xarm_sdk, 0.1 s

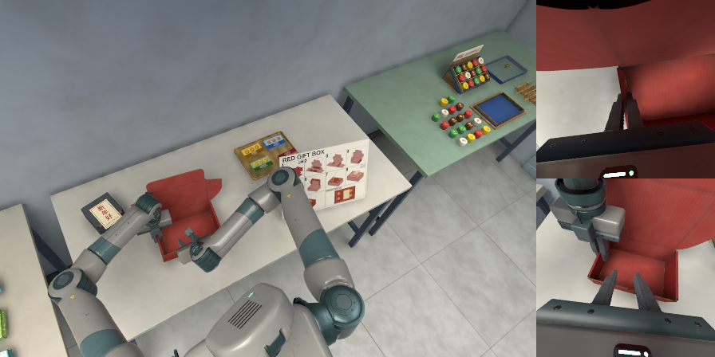R 567 18 124, 65 9 -75, 13 -99 -1, 40. L 651 114 39, 0 0 -100, -1 -100 0, 8. Base. Camera -24 121 1438, 47 -32 -83, -40 -91 12
right.set_servo_cartesian([566.8, 17.7, 124.3, -178.9, -41.1, 6.6])
right.set_gripper_position(263)
left.set_servo_cartesian([651.1, 114.1, 39.5, 179.8, 0.2, -0.3])
left.set_gripper_position(53)
base.move(0.0, 0.0, 0.0)

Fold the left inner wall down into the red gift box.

right.set_servo_cartesian([578.5, 83.0, 108.8, -179.9, -51.1, 8.8])
left.set_servo_cartesian([650.4, 116.6, 31.8, 180.1, 0.2, -0.3])
left.set_gripper_position(1)
base.move(-0.1, -0.2, 0.0)
